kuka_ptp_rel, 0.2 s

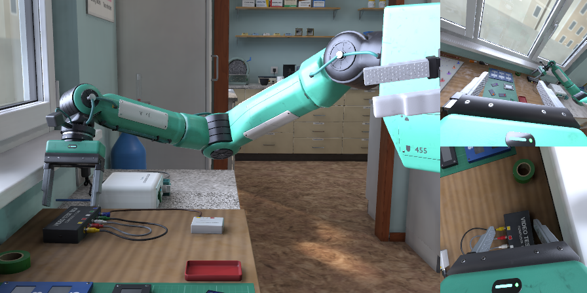R joints 10 60 10 88 -104 90 -46, 544 -605 76, 32 27 -91, 65 -76 0, 87. L joints 58 48 -53 136 47 -38 -134, 510 29 327, 53 -83 -15, -80 -55 22, 110. Torso joints 597. Camera 1045 306 361, -70 -69 -17, -70 71 1

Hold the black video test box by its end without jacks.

R: PTP_REL {A1 1.26, A2 -0.45, A3 -1.59, A4 -2.21, A5 -0.49, A6 -0.95, A7 -1.47}
